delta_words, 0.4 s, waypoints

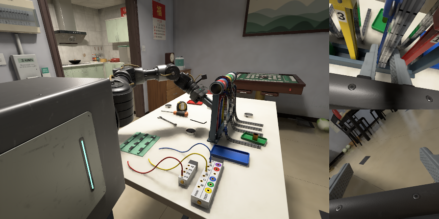R 154 703 -227, 96 7 27, 23 38 -90, 110. L 239 270 758, 71 56 -43, -51 0 -86, 21. Base. Camera 1166, -1 35 94, 100 2 0

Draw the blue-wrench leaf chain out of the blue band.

R tipaway 0 L left 7 up 7 away 4 close 20 B500500500
